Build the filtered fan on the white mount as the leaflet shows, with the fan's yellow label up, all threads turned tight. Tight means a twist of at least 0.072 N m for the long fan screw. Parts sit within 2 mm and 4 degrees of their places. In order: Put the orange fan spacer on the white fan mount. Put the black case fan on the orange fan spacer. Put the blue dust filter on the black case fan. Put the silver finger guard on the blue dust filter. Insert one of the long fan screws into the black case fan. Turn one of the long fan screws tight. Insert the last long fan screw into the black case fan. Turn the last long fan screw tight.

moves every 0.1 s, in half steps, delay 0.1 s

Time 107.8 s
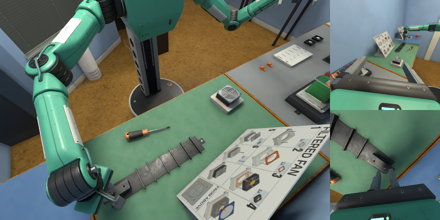C556 R450639263500600500478500402024e405580345 L639575435457517411415524546110e612632522

R499516504
R500520502
R500516500
R500508502
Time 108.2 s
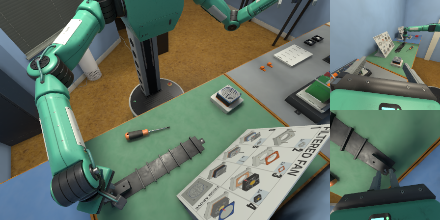C556 R450642263500600500478500402024e406582345 L639575435457518411415524546110e612632522

hold
hold
R498498501500500500476
hold
R500498502
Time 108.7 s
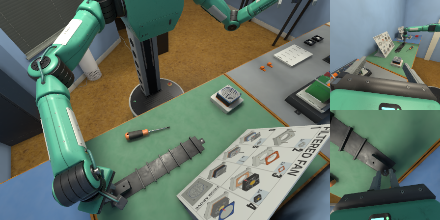C556 R450643263500600500478500402022e406582345 L639575435457517411415524546110e612632522

hold
hold
hold
R500490502
R500480502
